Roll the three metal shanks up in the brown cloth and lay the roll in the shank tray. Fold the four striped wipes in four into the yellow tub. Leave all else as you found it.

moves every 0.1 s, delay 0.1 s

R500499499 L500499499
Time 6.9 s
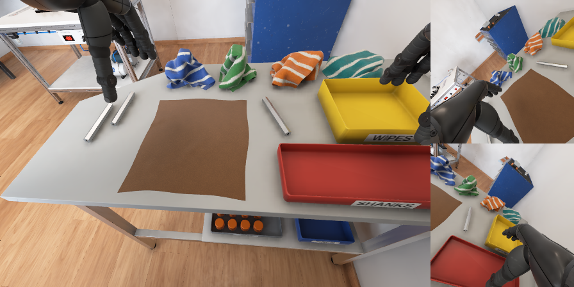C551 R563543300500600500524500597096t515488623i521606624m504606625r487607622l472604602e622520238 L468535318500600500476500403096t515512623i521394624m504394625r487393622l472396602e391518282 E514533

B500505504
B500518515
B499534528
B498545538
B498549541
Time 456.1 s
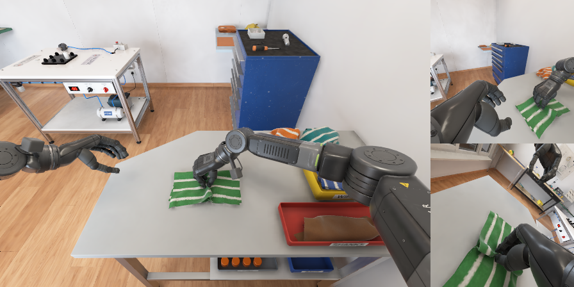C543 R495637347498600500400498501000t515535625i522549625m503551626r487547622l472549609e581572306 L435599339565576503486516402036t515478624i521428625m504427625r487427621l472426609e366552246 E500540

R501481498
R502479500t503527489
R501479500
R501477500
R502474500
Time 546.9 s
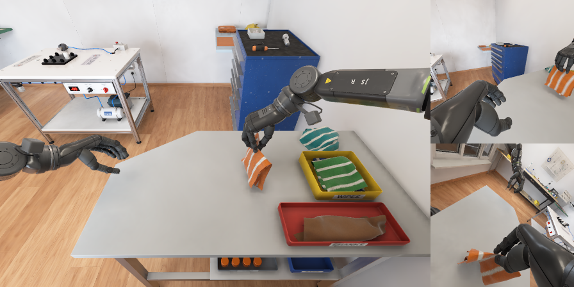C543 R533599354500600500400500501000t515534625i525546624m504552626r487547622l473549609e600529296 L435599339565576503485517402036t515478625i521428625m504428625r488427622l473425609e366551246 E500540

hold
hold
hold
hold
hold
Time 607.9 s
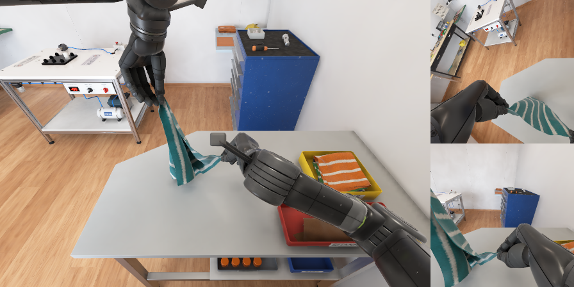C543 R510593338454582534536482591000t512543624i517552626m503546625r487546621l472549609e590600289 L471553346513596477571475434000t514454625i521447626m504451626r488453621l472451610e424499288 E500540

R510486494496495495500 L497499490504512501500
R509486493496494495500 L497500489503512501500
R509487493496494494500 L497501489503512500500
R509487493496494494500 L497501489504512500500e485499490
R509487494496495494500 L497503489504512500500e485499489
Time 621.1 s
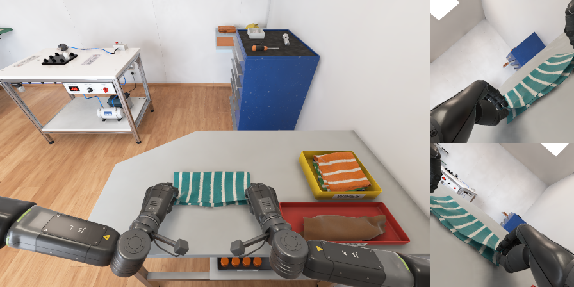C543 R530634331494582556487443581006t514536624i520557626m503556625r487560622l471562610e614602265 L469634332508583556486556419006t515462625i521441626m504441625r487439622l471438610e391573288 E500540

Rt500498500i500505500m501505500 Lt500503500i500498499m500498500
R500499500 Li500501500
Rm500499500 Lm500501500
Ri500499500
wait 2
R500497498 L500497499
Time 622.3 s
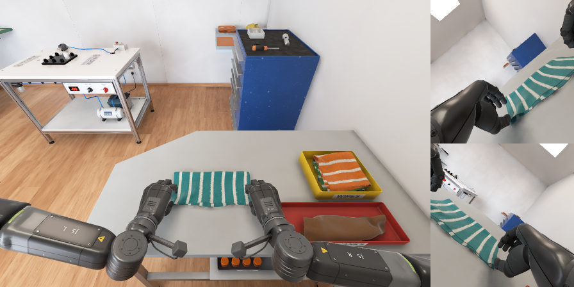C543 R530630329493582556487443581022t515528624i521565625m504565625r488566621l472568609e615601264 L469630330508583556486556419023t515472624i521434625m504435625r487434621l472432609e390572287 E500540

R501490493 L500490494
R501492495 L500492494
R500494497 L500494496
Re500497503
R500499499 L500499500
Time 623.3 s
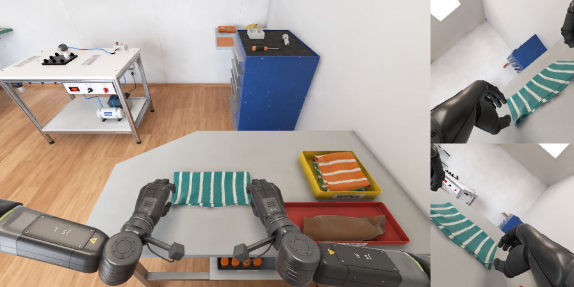C543 R531626326493583556486444582024t515527624i521566625m504566625r488567621l472569609e616599265 L468626327508583556486556418024t515473624i521433625m504434625r487433621l472431609e388570286 E500540

R494490511493489499500 L492491508495502497500
R494488512492487499500 L490489508494502496500
R493488513492486498500 L489489508494502495500
R492488513492485498500 L487487508494502495500
R491489513492484498500 L487487509494502495500e486480482
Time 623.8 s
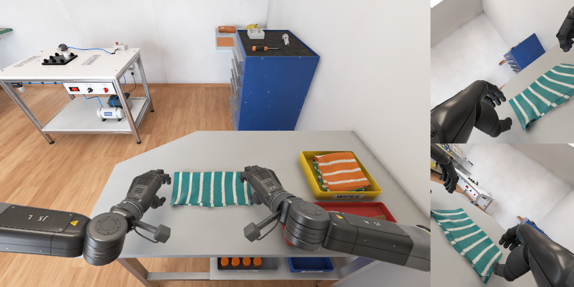C543 R527621332485589542466455583040t515519624i521574625m504574625r488575621l472577609e619589270 L464621331515587547487549414036t515479624i521427625m504428625r487427621l472425609e381562280 E500540

R491491511492484497500 L488487508494502495500
R490494510493485496500 L488489506494503495500
R489496508494485496500 L487490504494503495500
R488498506494485496500e494478518 L487489503494503495500
R487499505494485496500e492478519 L488489503494502494500
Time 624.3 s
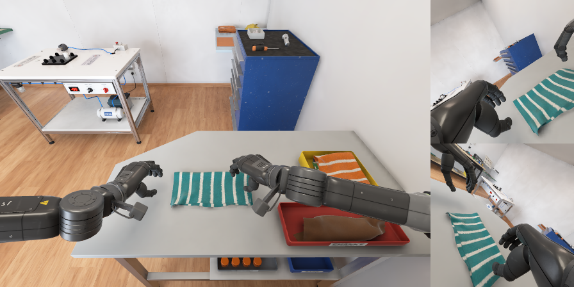C543 R522618337481595526442468575040t515519624i521574625m504574625r488575621l472577609e619578278 L458616334525590536487540409036t515479624i521427625m504428625r487427621l472425609e374554269 E500540

R485500505495484496500e489480520 L487490503494502494500
R484501505495483495500e486480521 L487491503495502495500
R484501505495483495500e483480522 L486490503495502495500
R483501504496483495500e481481522 L486489502494502494500e493498480
R483502503497483495500 L486490502494503494500
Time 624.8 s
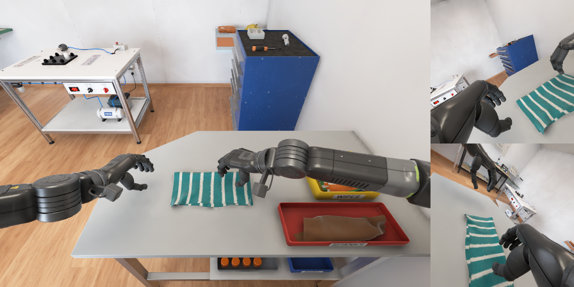C543 R514619340484598511420480557040t515519624i521574625m504574625r488575621l472577609e613567289 L451611335535590526487532406036t515479624i521427625m504428625r487427621l472425609e370550260 E500540

R484501503497484495500 L486490502495503494500
R486502504497484495500 L486489502495502494500e497500485
R487504504498484495500 L486489502495502493500e496501486
R488506504499485496500 L486490503495502492500e496500488
R489508504499485497500 L486489504495502491500e497499490
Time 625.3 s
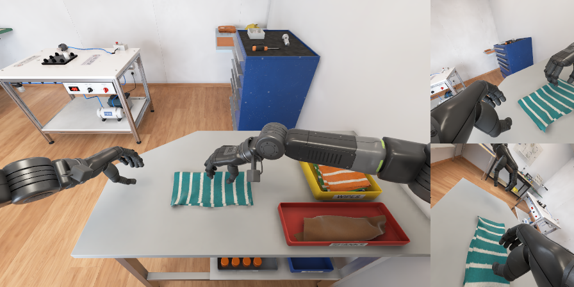C543 R506621342491600503406491533040t515519624i521574625m504574625r488575621l472577609e603562298 L444607336546587516486525404036t515479624i521427625m504428625r487427621l472425609e367550251 E500540

R491511504499486497500 L486489504495502491500e498501491
R491512503500486497500 L486489503495502490500e498503492
R491514503500486497500 L486489503495503490500e500504493
R492514503500487497500 L488489503496502491500e500504495
R494512503500490498500 L490491502497502492500e500503497
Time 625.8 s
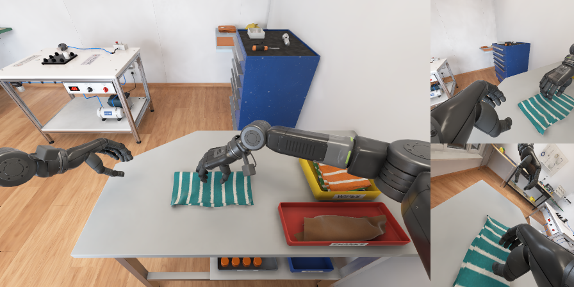C543 R501627344496600500400496509040t515519624i521574625m504574625r488575621l472577609e593566303 L437601339560580506486518403036t515479624i521427625m504428625r487427621l472425609e366550246 E500540

R497507502500494499500 L495494501498501494500e501503498
hold
R501500499 L501498499
hold
hold
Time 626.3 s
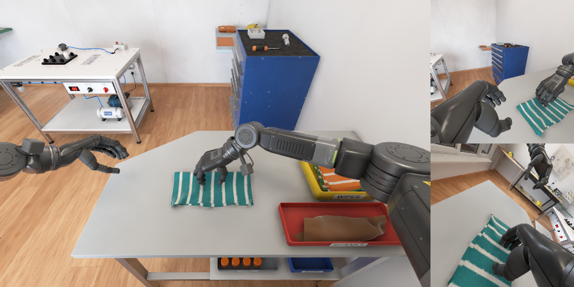C543 R500630345498600500400498501040t515519624i521574625m504574625r488575621l472577609e588569304 L435599339566575504486517402036t515479624i521427625m504428625r487427621l472425609e366552246 E500540

hold
hold
L502499498
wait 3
R501501499
R502503499
R502506499
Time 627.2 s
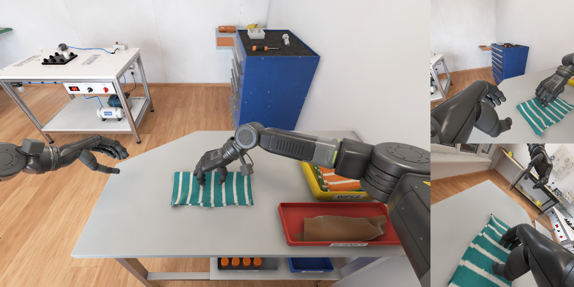C543 R500631345498600500400498501040t515519624i521574625m504574625r488575621l472577609e588569304 L435599339566575504486517402036t515479624i521427625m504428625r487427621l472425609e366552245 E500540

R501508500
R501509499
R501510499
R501510499
R501509500
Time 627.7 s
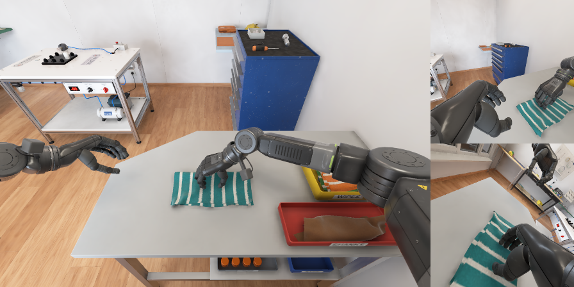C543 R500636345498600500400498501040t515519624i521574625m504574625r488575621l472577609e588572304 L435599339566575504486517402036t515479624i521427625m504428625r487427621l472425609e366552245 E500540

R501506500
R501505499
hold
hold
R501503499500500500500
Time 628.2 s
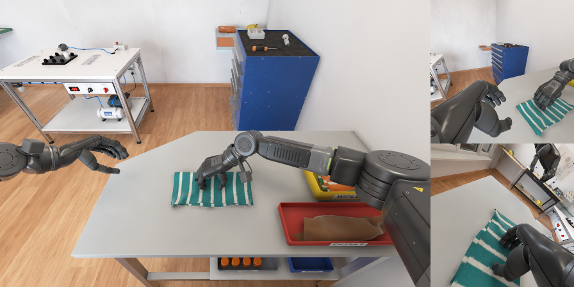C543 R500638345498600500400498501040t515519624i521574625m504574625r488575621l472577609e587574304 L435599339566575504486517402036t515479624i521427625m504428625r487427621l472425609e366552246 E500540

hold
Rt500500501
Rt500505500i500495500m500495500r500496500l500495500
R499503499
R498503499i500495500m500495500r500496500l500495500
R497503499t500504500i500495500m500495500r500496500l500495500
R497503498t500504500i500495500m500495500r500496500l500495500
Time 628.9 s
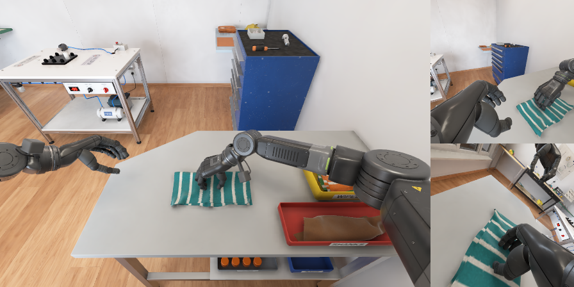C543 R500638345498600500400498502033t515521624i521569625m504569625r488571621l472572609e586574304 L435599339566575504486517402036t515479624i521427625m504428625r487427621l472425609e366552246 E500540

R497503498t500504500i500495500m500495500r500496500l500495500
R497503498t500505500i500495500m500495500r500496500l500495500
R497503499i500495500m500495500r500496500l500495500
R498503499t500505500i500495500m500495500r500496500l501495500
R498503499t500505500i500495500m500495500r500496500l501495500
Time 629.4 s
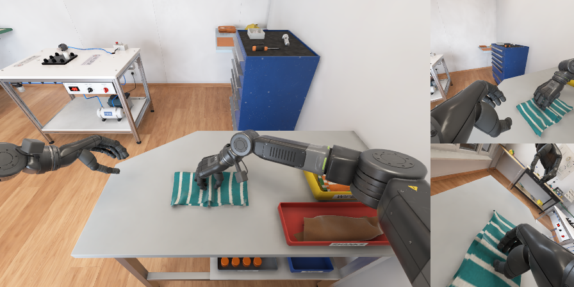C543 R498638345498600500400498501021t515525624i521561625m504561625r488564621l472563609e585574305 L435599339566575504486517402036t515479624i521427625m504428625r487427621l472425609e366552246 E500540

R497503499t500506500i500495500m500495500r500496500l500495500
R497503498t501506500i500495500m500495500r500496500l500495500
R497503498t501506500i500495500m500495500r500496500l500495500
R497503498t501506500i500494500m500495500r500496500l500495500
Ri500494499m500495500r500496500l500495500
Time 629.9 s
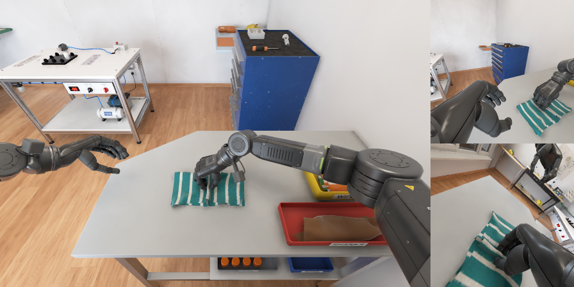C543 R496638345498600500400498502009t514530625i521554626m504553626r488558621l472555609e584574305 L435599339566575504486517402036t515479624i521427625m504428625r487427621l472425609e366552246 E500540

Rt501502499i500493498m500495499r500496500l500495500
Rt501509498m500498499r500493500l500496500
Rt502517495i499493497m500497498r500492500
Rt502524492i499490496m500496497
Rt503525491i499489495m500495497
